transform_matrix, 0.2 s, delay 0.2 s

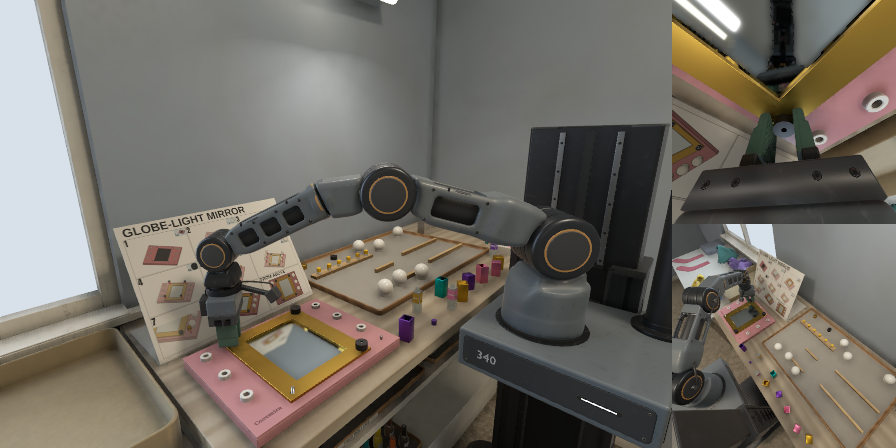R 482 -453 45, 1 0 -100, 60 80 1, 24. Base. Camera 766 179 450, -66 -70 -25, -72 69 -3
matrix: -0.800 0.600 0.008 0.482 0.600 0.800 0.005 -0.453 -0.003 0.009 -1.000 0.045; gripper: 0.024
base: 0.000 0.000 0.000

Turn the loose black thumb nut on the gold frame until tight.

matrix: -0.862 0.507 0.014 0.482 0.507 0.862 0.014 -0.453 -0.005 0.019 -1.000 0.045; gripper: 0.039
